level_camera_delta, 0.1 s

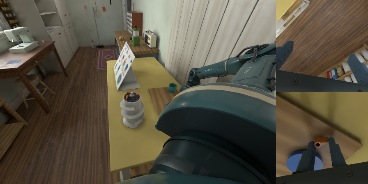R 303 508 521, -12 98 -16, 81 0 -58, 27. L -342 0 96, 0 100 0, -64 0 -77, 110. Base. Head -50 38. Camera 1344, 0 62 79, 100 0 0

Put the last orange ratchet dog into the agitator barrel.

R500483500500500500495 L500500500 B500500500 E501500
